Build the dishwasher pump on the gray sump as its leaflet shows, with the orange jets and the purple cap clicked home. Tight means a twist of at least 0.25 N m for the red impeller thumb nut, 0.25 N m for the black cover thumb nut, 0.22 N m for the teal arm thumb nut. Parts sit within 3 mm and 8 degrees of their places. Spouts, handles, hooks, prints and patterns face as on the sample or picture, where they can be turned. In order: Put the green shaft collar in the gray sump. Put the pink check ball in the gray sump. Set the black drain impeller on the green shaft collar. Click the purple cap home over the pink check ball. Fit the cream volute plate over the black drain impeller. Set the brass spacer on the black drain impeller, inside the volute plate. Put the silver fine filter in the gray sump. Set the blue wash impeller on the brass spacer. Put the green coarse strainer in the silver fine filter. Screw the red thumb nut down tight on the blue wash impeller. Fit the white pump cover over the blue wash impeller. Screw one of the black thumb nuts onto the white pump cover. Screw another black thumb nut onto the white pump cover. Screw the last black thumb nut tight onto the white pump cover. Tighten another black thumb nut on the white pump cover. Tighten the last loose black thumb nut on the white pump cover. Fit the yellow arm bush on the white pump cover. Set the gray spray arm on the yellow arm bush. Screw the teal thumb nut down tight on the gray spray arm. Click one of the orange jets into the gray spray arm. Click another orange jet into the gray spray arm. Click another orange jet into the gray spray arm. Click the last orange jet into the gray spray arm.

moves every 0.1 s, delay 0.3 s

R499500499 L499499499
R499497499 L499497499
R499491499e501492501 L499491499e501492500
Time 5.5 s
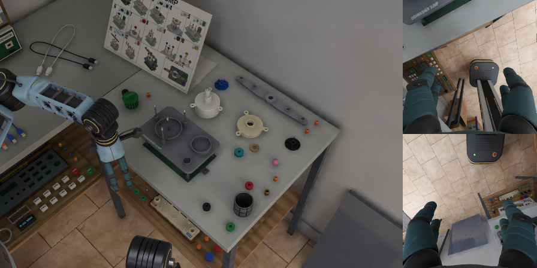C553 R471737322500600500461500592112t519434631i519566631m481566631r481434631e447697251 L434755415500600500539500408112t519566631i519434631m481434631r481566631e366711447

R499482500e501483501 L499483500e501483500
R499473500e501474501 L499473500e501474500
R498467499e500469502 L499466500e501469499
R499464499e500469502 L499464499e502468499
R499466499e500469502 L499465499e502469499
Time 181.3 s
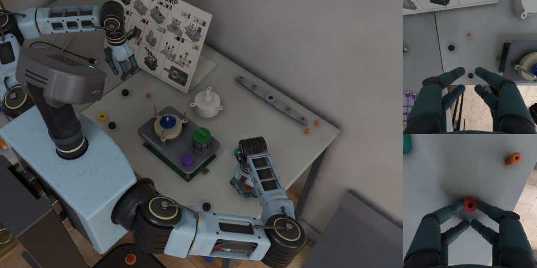C553 R530799421500600500583500445020t519482630i519519631m481509628r481492627e537726347 L432753505500600500573500431016t519516631i519484631m481484631r481516631e356700492

R472442518500496500500
R470440519500495500500
R468440519500495500500
R468440519500495500500
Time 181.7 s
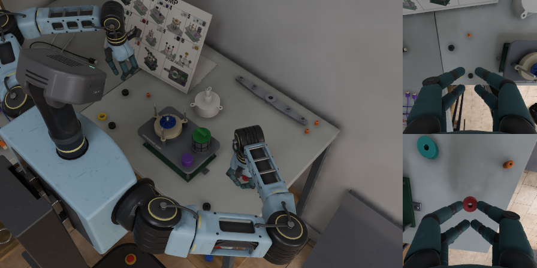C553 R525785425500600500585500447020t519482630i519519631m481509627r481492627e538722350 L432753505500600500573500431016t519516631i519484631m481484631r481516631e356700492

R467442519499495501500
R467450520499495501500
R464460522499494501500
R458473526500493500500
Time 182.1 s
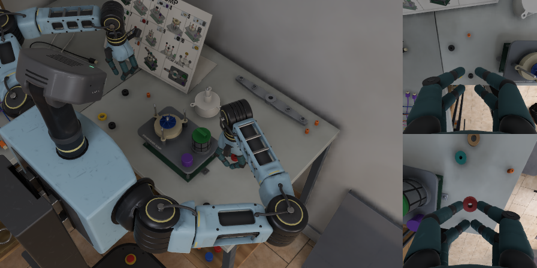C553 R515766431501600501588500452020t519482630i519519631m481509627r481493627e538717360 L432753505500600500573500431016t519516631i519484631m481484631r481516631e356700492

R451484530500492500500
R445492534501491500500
R442496536500491500500
R441498537501491500500
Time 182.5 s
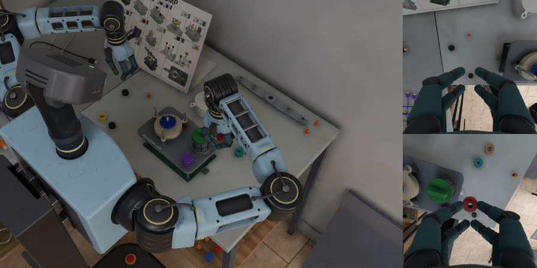C553 R504754439500600500591500458020t519482630i519519631m481509627r481493627e535713373 L432753505500600500573500431016t519516631i519484631m481484631r481516631e356700492

R441499536501491500500
R443502535501491501500
R448506532501492501500
R459514525501494501500
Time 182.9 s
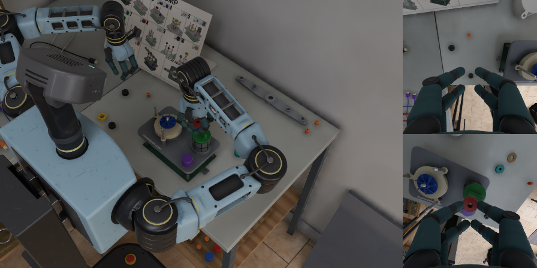C553 R486752451501600499594499467020t519482630i519519631m481509627r481493627e525712391 L432754506500600500573500431016t519516631i519484631m481484631r481516631e356700492

R471521517501495500500
R484525509
R492524504
R498517500
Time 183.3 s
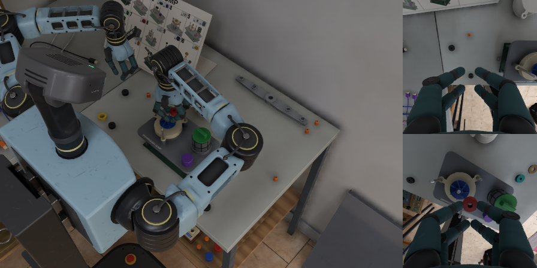C553 R470755461500600499597500475020t519482630i519519631m481509627r481493627e515712402 L432754506500600500573500431016t519516631i519484631m481484631r481516631e356700492

hold
hold
hold
hold
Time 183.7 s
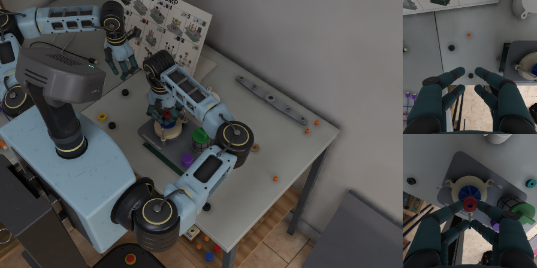C553 R467762463500600500597500477020t519482630i519519631m481509627r481493627e513714403 L432753505500600500573500431016t519516631i519484631m481484631r481516631e356700492

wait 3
R501499498
hold
Ri500489496
hold
hold
R500501498
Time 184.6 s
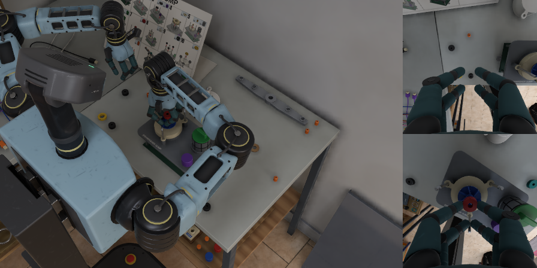C553 R467762463500600500597500477020t519482630i519519631m481509627r481493627e513715403 L432754506500600500573500431016t519516631i519484631m481484631r481516631e356700492

R499502498
R499504498
R499505499
R499505499
R500505499
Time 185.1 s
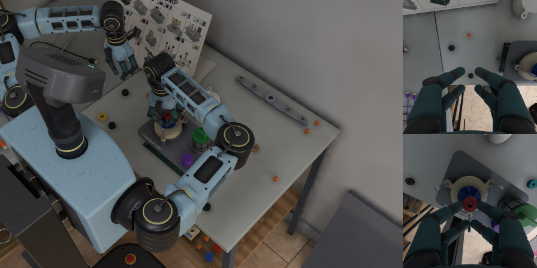C553 R467763463500600500597500477020t519482631i519519631m481509627r481493627e513715402 L432754506500600500573500431016t519516631i519484631m481484631r481516631e356700492

R500505499
R500505499
R500504498
hold
